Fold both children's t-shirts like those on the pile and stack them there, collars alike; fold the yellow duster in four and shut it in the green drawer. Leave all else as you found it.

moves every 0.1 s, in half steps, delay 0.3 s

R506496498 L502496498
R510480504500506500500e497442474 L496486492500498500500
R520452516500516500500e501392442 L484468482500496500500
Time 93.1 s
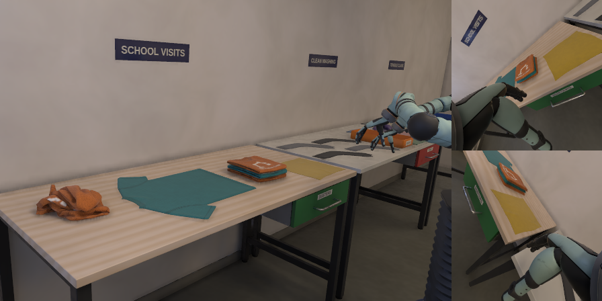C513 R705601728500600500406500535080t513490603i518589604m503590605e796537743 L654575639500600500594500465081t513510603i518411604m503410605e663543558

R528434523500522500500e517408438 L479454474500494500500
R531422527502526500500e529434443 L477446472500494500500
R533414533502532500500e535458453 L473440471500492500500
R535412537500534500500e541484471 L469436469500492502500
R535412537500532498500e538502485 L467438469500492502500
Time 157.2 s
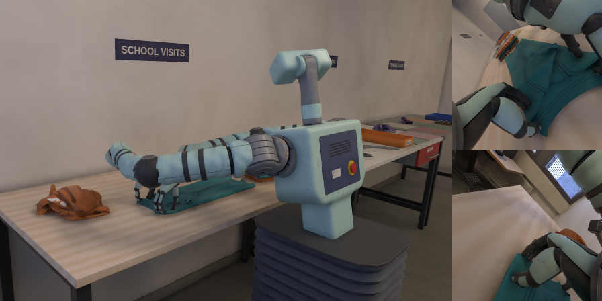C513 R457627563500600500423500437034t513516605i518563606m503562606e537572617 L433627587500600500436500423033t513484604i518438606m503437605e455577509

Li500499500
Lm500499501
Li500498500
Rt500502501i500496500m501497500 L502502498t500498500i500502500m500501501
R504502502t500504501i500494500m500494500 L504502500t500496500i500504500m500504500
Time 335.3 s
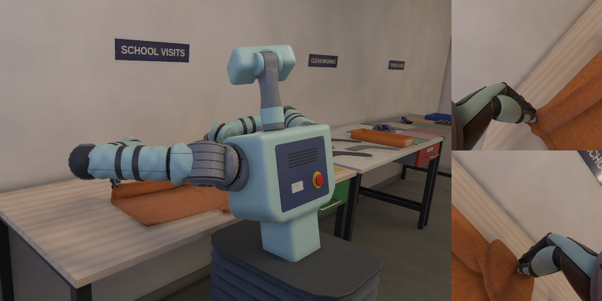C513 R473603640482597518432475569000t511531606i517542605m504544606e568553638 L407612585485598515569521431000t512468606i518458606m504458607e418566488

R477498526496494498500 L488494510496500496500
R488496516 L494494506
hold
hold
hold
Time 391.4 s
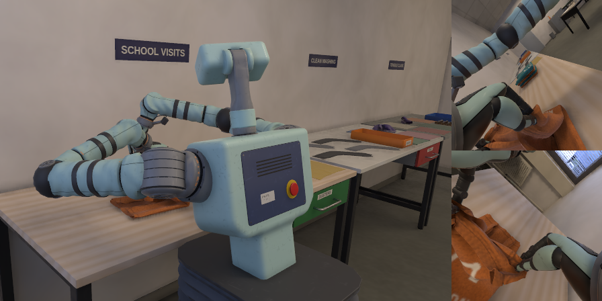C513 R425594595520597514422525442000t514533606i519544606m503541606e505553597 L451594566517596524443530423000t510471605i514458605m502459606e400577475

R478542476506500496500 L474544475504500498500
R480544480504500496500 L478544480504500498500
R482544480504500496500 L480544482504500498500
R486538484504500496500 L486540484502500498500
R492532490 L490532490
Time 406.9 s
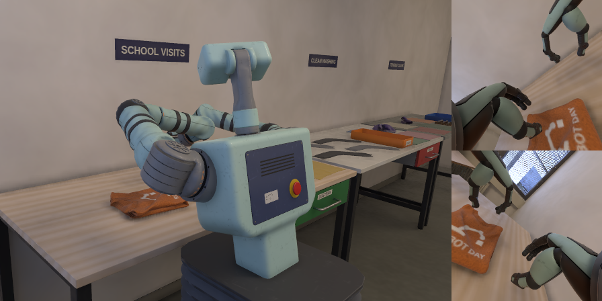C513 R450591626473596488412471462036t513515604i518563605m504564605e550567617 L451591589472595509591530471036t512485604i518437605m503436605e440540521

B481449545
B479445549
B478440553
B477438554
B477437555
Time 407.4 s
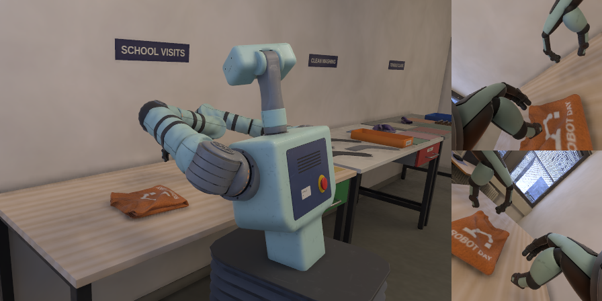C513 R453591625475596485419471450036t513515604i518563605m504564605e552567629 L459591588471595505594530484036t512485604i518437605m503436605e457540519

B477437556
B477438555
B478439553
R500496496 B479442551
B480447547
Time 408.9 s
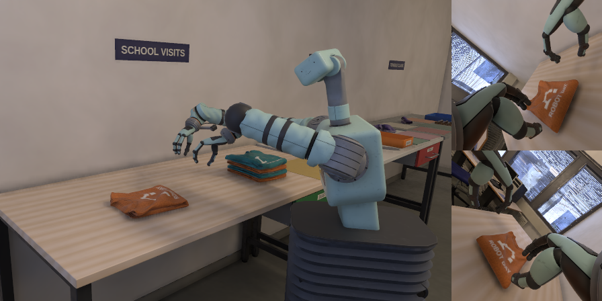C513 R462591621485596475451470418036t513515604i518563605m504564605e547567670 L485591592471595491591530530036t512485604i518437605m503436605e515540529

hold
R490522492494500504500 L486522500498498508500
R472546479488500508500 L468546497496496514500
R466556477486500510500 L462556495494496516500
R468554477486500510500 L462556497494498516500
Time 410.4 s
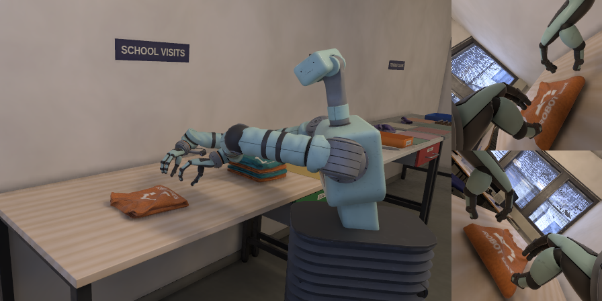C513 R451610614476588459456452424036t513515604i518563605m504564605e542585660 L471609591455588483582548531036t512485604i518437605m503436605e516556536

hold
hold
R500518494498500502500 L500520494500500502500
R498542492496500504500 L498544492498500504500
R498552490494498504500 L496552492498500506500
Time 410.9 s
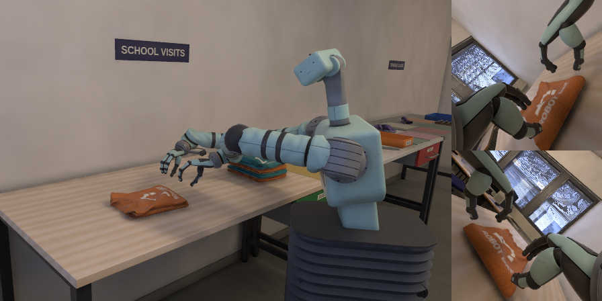C513 R451610614476588459455452424036t513515604i518563605m504564605e542585660 L471610591455588483582548531036t512485604i518437605m503436605e516556536

R498548490 L496548494498500506500
R498532490498500502500 L496532494
R500516490 L496516492
R500508490 L498510494
R498508490 L498508494
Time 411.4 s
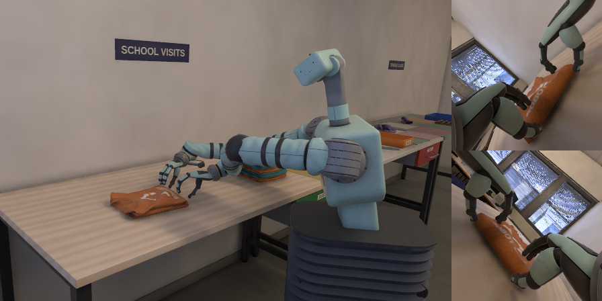C513 R449622612474585455457448426036t513515604i518563605m504564605e541591655 L469622590452585481580552530036t512485604i518437605m503436605e517564537

R498504492 L496504494
R498498490 L494500494
R498496490 L494496494
R498496490 L494496492
R498496490 L492496492
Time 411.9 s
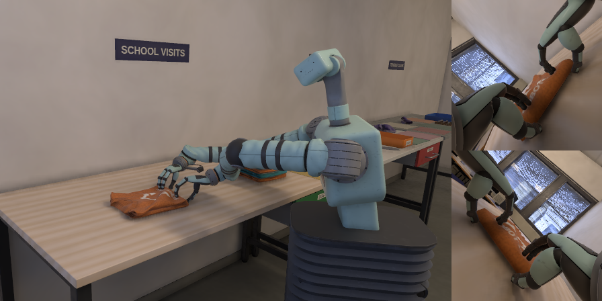C513 R448625610474585455457448426036t513515604i518563605m504564605e540593651 L467625589452585481580552530036t512485604i518437605m503436605e517567537

R498496490 L494496494
L498498496
L500496496
hold
hold
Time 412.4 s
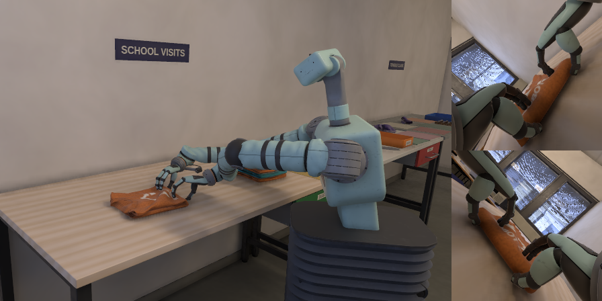C513 R447625608474585455457448426036t513515604i518563605m504564605e539593650 L465625588451585481580552530036t512485604i518437605m503436605e517567536

hold
hold
R504496496
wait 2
R502496496t500503500i500498500m500497500 Lt500498500i500502500m500503500
R502498496t500505500i500496500m500495500 L502498496t500495500i500504500m500505500
Ri500496500
R502498496t500504500i500496500m500495500 L502498496i500504500m500505500
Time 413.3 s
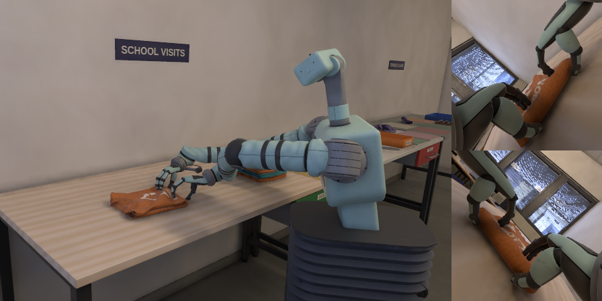C513 R447625608474585455457448426036t513515604i518563605m504564605e539593649 L465625588451585481580552530036t512485604i518437605m503436605e517567536

R502498496t500504500i500496500m500495500 L500498496t500497500i500504500m500505500
R502498496i500496500m500495500 L500500496t500497500i500504500m500505500
R502498496t500504500i500496500m500495500 Lt500497500i500504500m500505500
R504498496t500504500i500496500m500495500 L502500498t500496500i500504500m500505500
R504498496t500504500i500496500m500495500 Li500504500m500505500
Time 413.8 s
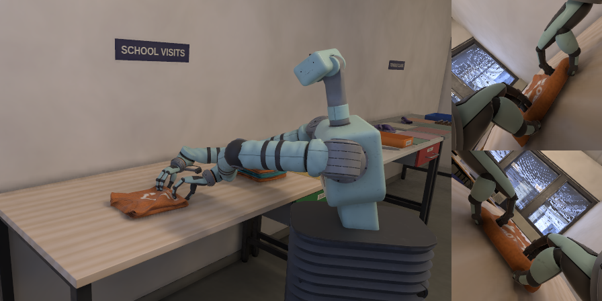C513 R447626607474585455457448426024t513520604i518558605m504557605e538593649 L465625587451585481580552530026t512480604i518442605m503443605e517568536

R502500496t500504500i500496500m500495500 L502498496t500496500i500504500m500505500
Rt500504500i500495500m500494500 L500500496t500496500i500504500m500505500
R502498496t500504500i500495500m500494500 Lt500496500i500505500m500506500
Rt500505500i500495500m500494499 Lt500496500i500505500m500506499
R502500496t500506500i500494500m500493499 L502500496t500496500i500505500m500506499
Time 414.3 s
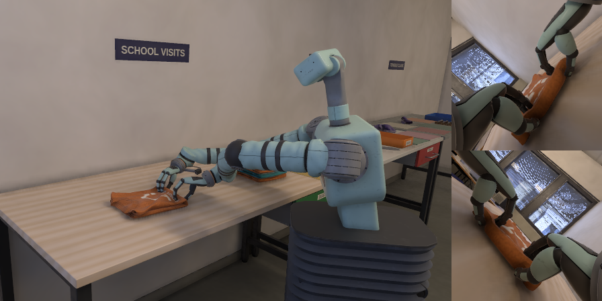C513 R447626607474585455457448426013t513525604i518552605m504550606e538593648 L465626587451585481580552530015t513476604i518447605m503449606e517568536

Rt500507500i500494500m500493499 Lt500495500i500506500m500507499
Rt500502499i500493499m500497499 Lt500495500i500506500
R502500498i500491498 Lt499494500i500508499m500508499
Rt500507498i499495498m500495497 L500500498t499498499i500509497m500502498
Rt500514497i499492497m500492497 L500500498t500492498i499508498m501506497
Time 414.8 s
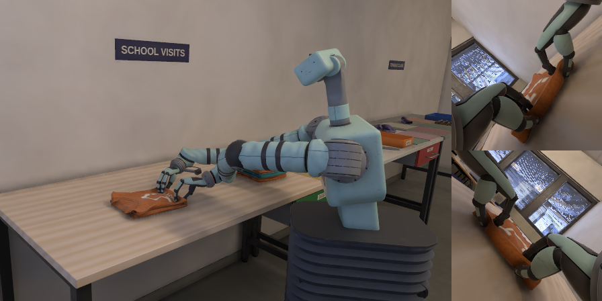C513 R447626606474585455457447426006t513528606i518547607m503546607e538593648 L464627587451585481580552530006t513473605i518452606m503455607e517569536

Rt501522493i498488495m501490496 Lt501484495i499512496m501509496
Rt502526491i498486494m501489495 Lt502477492i498515494m501511495
R500496498502500498500t502526490 L500494496502498498500t502476491i498516493m501511494
R500488496504500498500t502527490m501489494 L500486496502498496500m502511494
R500480496506502498500m501488495e494480506 L500480494502500496500
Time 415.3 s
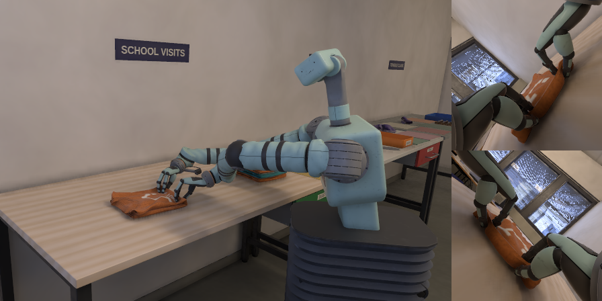C513 R447626606474585455457447426004t513527606i518543606m503545607e538593648 L464626587451585481580552530003t513472605i519456606m503456607e517569536

R500476494506502496500e492476504 L500476494504500494500i498515493
R500470494506500496500e488478498 L498472494504500494500
R498466492506500496500t502529489 L496468492502500494500
R496462492506500496500m502489494 L494464492502500494500
R496462492506500498500t503530489 L494462492502500494500
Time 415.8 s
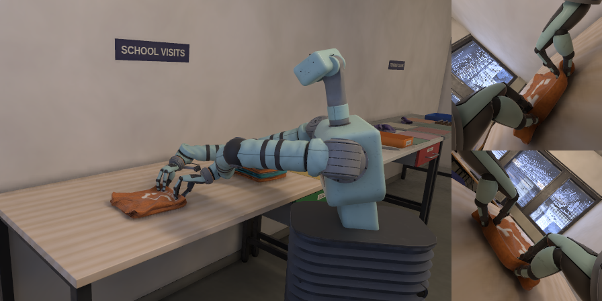C513 R446624606475587458455451425003t513526606i522539604m503544607e537590649 L464623587455587483582549532002t514472605i518457606m506457607e515566534

R496462492506500498500 L496462492502500494500
R496460492506500496500 L496462492502500494500i496514494
R498470494 L498470494502500494500
R502484496502498500500
L502496496
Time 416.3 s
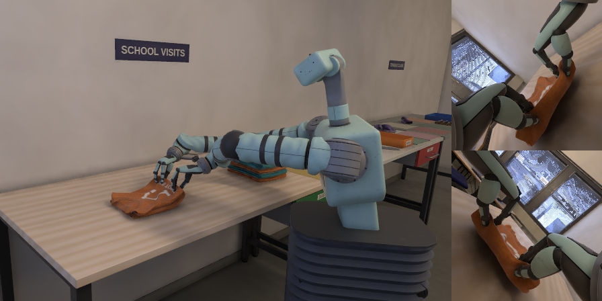C513 R444614604479591464454458422003t512525606i521539604m501543607e534582649 L462614585460591485585542532002t514472606i520458606m507457607e513558529

R502496498500500500500
L502496498t501475490
hold
hold
hold
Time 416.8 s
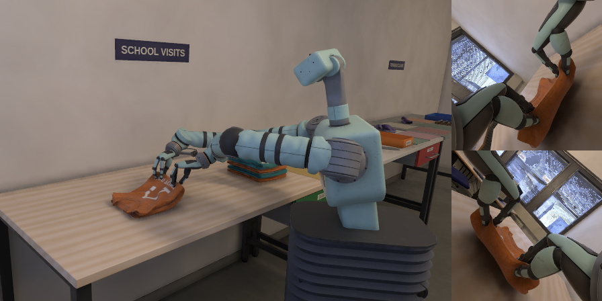C513 R443611604480591465454459421003t513525606i521539604m501543607e533580649 L461611585462591485585540533002t514473606i520459605m506457607e512557528

hold
Lm498510495
hold
hold
hold
hold
hold
hold
hold
hold
R504496498
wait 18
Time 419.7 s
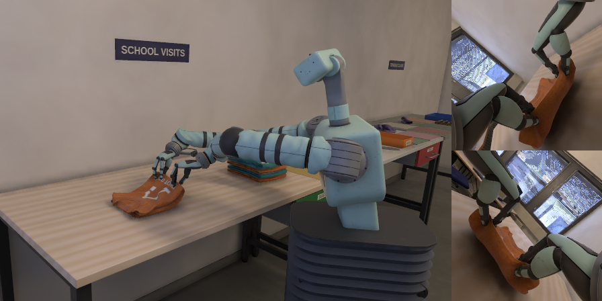C513 R443611604480591465454459421003t513525606i521539604m501543607e533581649 L461611585462591485585540533002t514474606i519459605m507458607e512557528

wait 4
R498472492502500500500 L496474490502500498500
R492450486506500498500 L490450484502500496500e494468484
R492442484506500498500 L488442482502500496500
R492442484506500498500i495490495 L486442482502500496500
R490442486506500496500 L486442484502500494500
R490442486506500496500i496489495 L488444484502500494500
R494446486506502498500i499487494 L490446482502502494500
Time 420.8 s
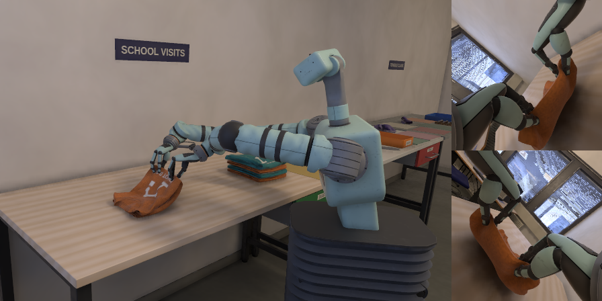C513 R441602602481593468453463420003t513525606i521539604m501543607e530573646 L459602582465593487586538533002t514474606i519459605m507458607e511550524

R498446486506504498500 L492446482502502494500
R498446486506504498500 L494448484502502494500
R498448486506504498500 L494448484502504494500
R498448486506504496500 L494448484502504494500
R502448486506504496500 L494448484502504494500
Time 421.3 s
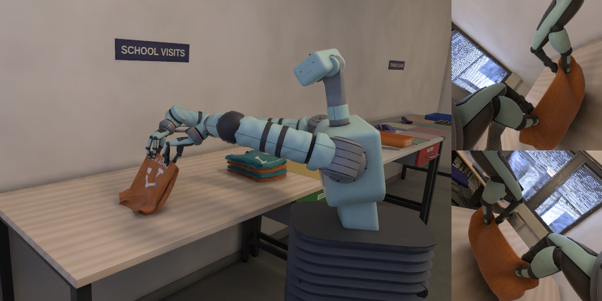C513 R439588599483595473451468419003t512526606i517541605m501542607e527564642 L455589578470595489589532533002t514474606i519459605m507458606e511543519

R514444484508510496500e502460498 L504444480502510492500
R528442487508516496500e511460526 L514442478502516492500
R536440487508518494500 L518440476502520492500
R538444487506520494500 L520444476502520492500
R536460487504522496500 L520462478502520494500
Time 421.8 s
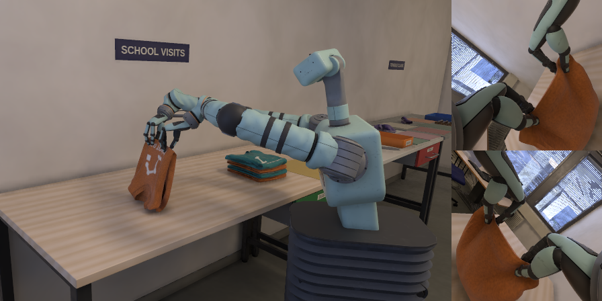C513 R438575595486597479446475420003t512526606i517541605m501542607e526554638 L454575574476597492592526529002t514473606i519459605m507458606e511537513

R538478489502522498500 L518478482500522496500
R540486491502520498500 L516486482500522496500
R540486491500520496500 L518486482500522496500
R540486489500522496500 L520486482500522498500
R540486489502522498500 L520486482500522498500
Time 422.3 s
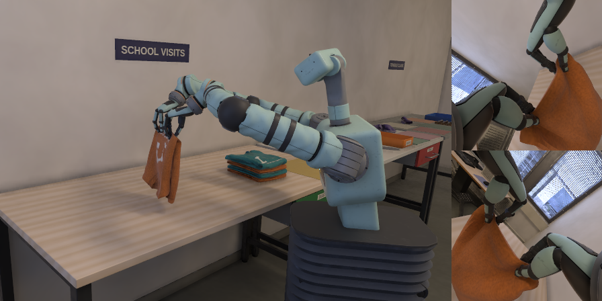C513 R448563593486598488430481432003t511526606i517541605m501542607e531544648 L459563569480598498598520510002t514474606i519460605m507459606e511532500

R540484489502522498500 L520484482500522496500
R540484489502522498500 L520486482500522496500
R542488487500524498500 L520490482500524496500
R542492485500524496500 L520492480500524498500
R542492481502524496500 L520494480500524498500
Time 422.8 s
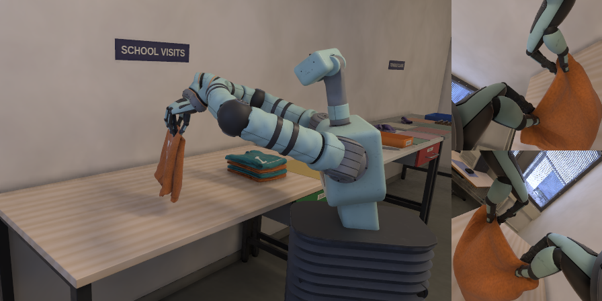C513 R458560590485599492416483448003t511526606i517541605m501542607e537537655 L464560565483598502598518488002t514474606i519460605m507459606e511533489

R542492481502526498500e508468490 L520492480500524498500
R544494481500524498500e510464488 L520492480498524498500
R542494485500522498500e506470486 L520494484498524498500
R526494491500514498500 L512496490500514498500
hold
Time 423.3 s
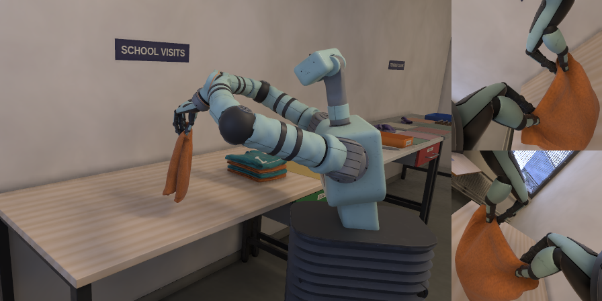C513 R470559586485599496406485469003t511526606i517541605m501542607e541528655 L469559560485599506593516466002t515474606i519460605m507459606e512536478

hold
hold
hold
hold
L506496500
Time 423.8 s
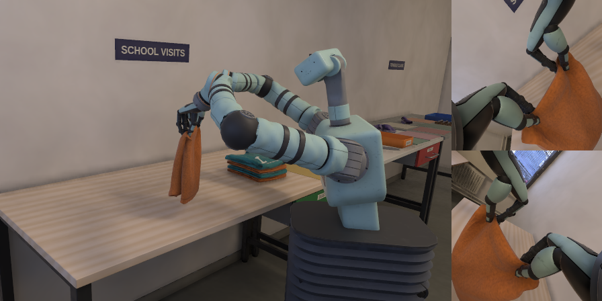C513 R475558584486599497403486479003t511526606i517541605m501542607e543524654 L471558558487599507589515456002t515474606i519460605m507459606e513538474

L504496500500502500500
hold
R502496500 L502498500
hold
L504496500
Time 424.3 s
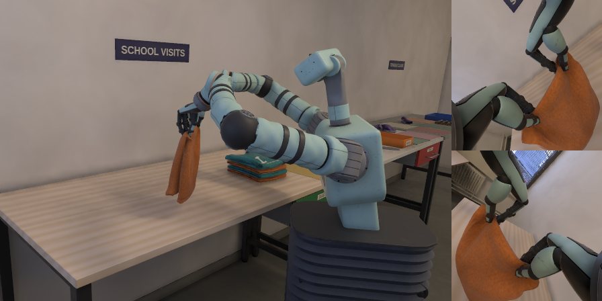C513 R475558584486599497403486479003t511526606i517541605m501542607e543524654 L472558558487599507588514455002t515474606i519460605m507459606e513537474

hold
hold
hold
hold
hold
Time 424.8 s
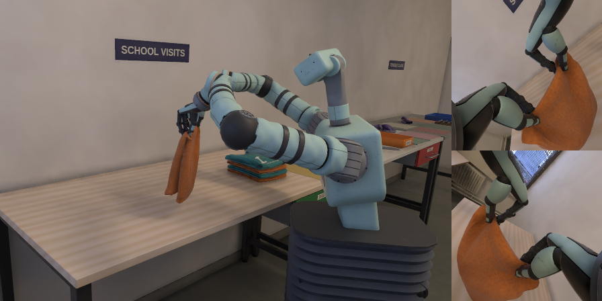C513 R475558584486599497403486479003t510526606i517541605m501542607e543524654 L472558558487599507588514455002t515474606i519460605m507459606e513537474

hold
hold
hold
hold
hold
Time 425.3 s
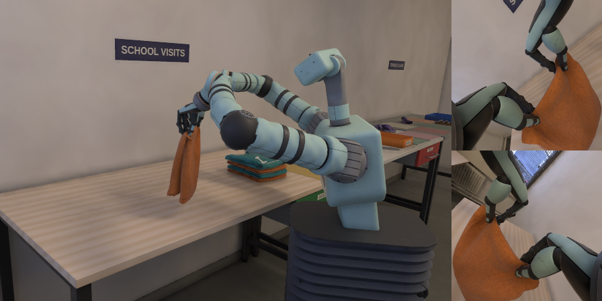C513 R475558584486599497403486479003t510526606i517541605m501542607e543524654 L472558558487599507588514455002t515474606i519460605m507459606e513537474

hold
hold
hold
hold
R504494500 L504494500
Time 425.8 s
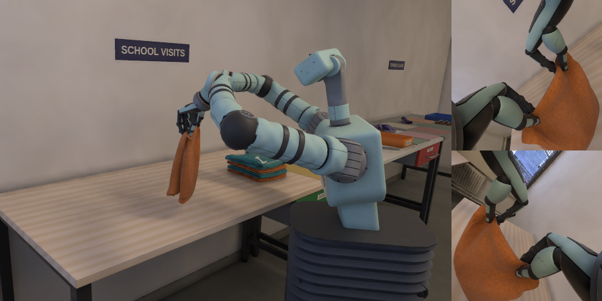C513 R475558584486599497403486479003t510526606i517541605m501542607e543524654 L472558558487599507588514455002t515474606i519460605m507459606e513537474

R506480500e498496496 L506480500e506482502
R508462498e500486496 L506462498500500502500e512462502
R508448498e500478492 L506448498e516452502
R506448500e500476492 L506448500e514456506
R502456500e500478492 L502456500e512462506
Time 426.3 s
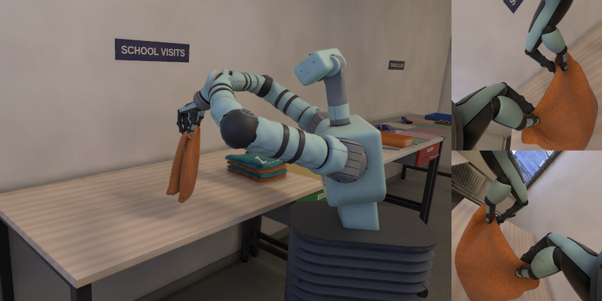C513 R475556584486599497403486479003t510526606i517541605m501542607e543523654 L472557558488599507588514455002t515474606i519460605m507459606e514536474

R498466500e500480492 L498464500e512466506
R496480502e498488494 L496480500500500498500e508476504
R496494500e496500496 L498494500e504490504
Re494508498 L500500498
hold
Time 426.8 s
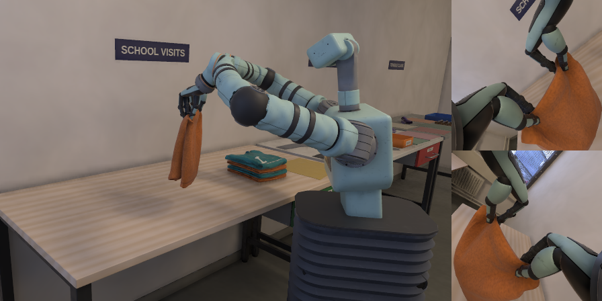C513 R476543584486599497403486479003t510526606i517541605m501542607e544515652 L472543558487599507588515455002t515474606i519460605m507459606e519521475

L502496500
R504496500
hold
hold
B499498497
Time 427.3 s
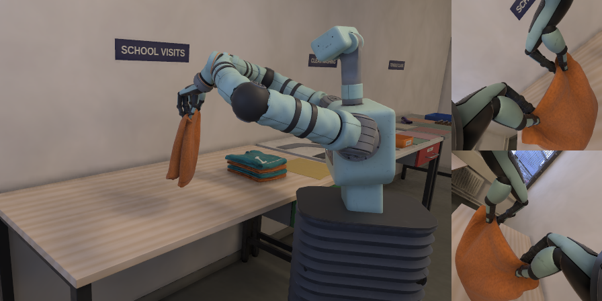C513 R475544584486599497403486479003t510526606i517541605m501542607e544516652 L472544558487599507588514455002t515474606i519460605m507459606e519521475

B498494488
B496488476
B493482463
B491477453
B490473444
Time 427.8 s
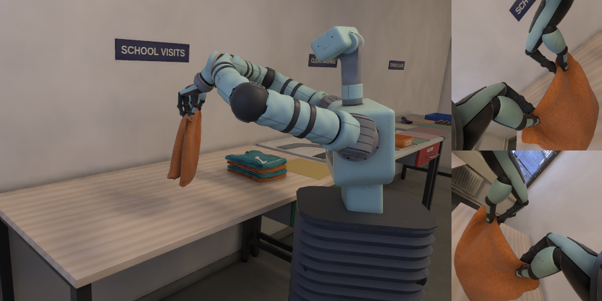C513 R476544586486599498403486481003t510526606i517541605m501542607e546516654 L472544561488599507588514454002t515474606i519460605m507459606e518521477

B488470436
B486467431
B485465427
B486465426
B486465426
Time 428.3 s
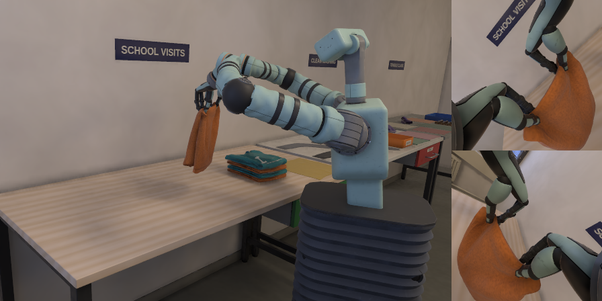C513 R496544630486599501401486503003t510526606i517541605m501542607e583516684 L486544606489599510575514436002t515474606i519460605m507459606e513521519

B486466429
Ri499487494 B487468435
B489471441
B490476449
B492481460
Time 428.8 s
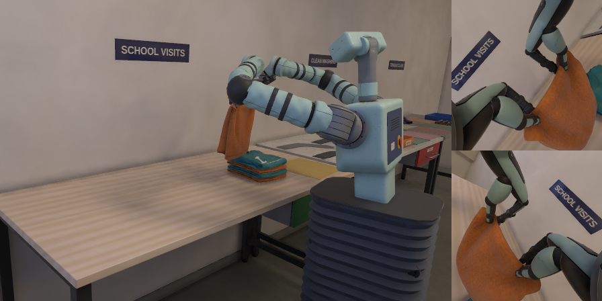C513 R534544678487599504406486530002t510526606i517541605m501542607e632516704 L518544658492599512554514417002t515474606i519460605m507460606e519521565

B495486471
B497491482
hold
hold
hold
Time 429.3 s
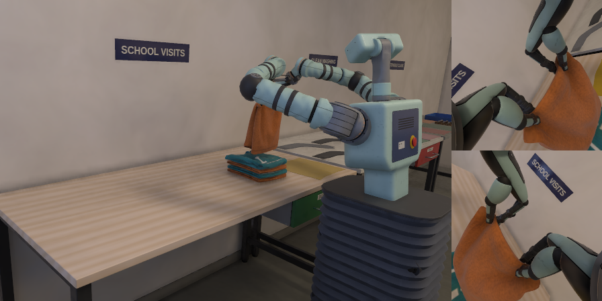C513 R561543699487599506411486544002t510526606i517541605m501542607e656516709 L542544681494599513541514410002t516474606i519460605m507460606e526521586

hold
hold
hold
hold
hold
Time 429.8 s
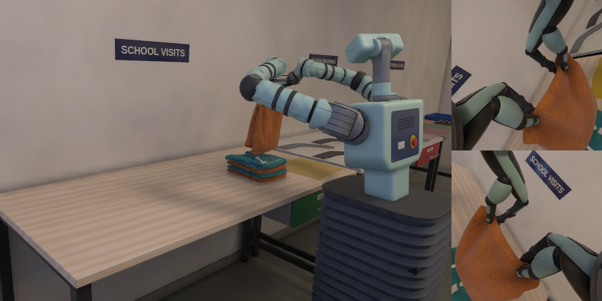C513 R562544700488599507412486545002t510526606i517541605m501542607e658516709 L543544682495599513540514410002t516474606i519460605m507460606e527521588

hold
hold
hold
hold
hold
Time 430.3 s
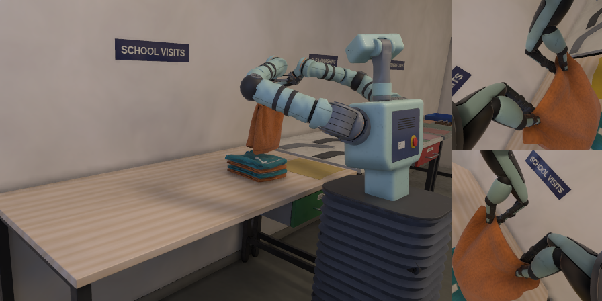C513 R562544700488599507412486545002t510526606i517541605m501542607e658516709 L543544682495599513540514410002t516474606i519460605m507460606e527521588

hold
hold
hold
hold
hold
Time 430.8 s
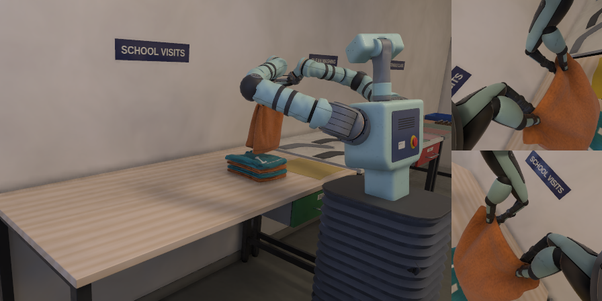C513 R562544700488599507412486545002t510526606i517541605m501542607e658516709 L543544682494599513540514410002t516474606i519460605m507460606e527521588

hold
hold
hold
hold
hold
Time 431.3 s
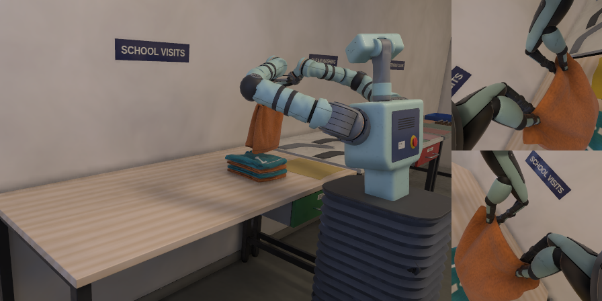C513 R562544700488599507412486545002t510526606i517541605m501542607e658516709 L543544682494599513540514410002t516474606i519460605m507460606e527521588

hold
R486498510 L484498510
R468502521 L468500521
R461504527 L461504525
R461502527500502500500 L459502525500502500500
